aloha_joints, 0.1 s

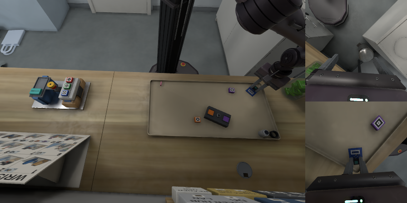R joints 72 4 -106 61 -67 -8 57, 495 -3 773, 0 0 -100, -100 0 0, 17. L joints -29 115 11 109 -64 14 121, 411 423 975, 0 0 -100, 0 100 0, 110. Torso joints 769. Base. Camera 459 -612 1353, -33 26 -91, 61 79 0
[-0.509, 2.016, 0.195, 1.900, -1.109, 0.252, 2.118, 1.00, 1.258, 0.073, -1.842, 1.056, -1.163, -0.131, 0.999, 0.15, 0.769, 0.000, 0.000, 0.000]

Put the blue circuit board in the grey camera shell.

[-0.508, 2.015, 0.194, 1.902, -1.109, 0.251, 2.119, 1.00, 1.295, 0.123, -1.810, 1.156, -1.210, -0.142, 1.040, 0.00, 0.769, 0.000, 0.000, 0.000]
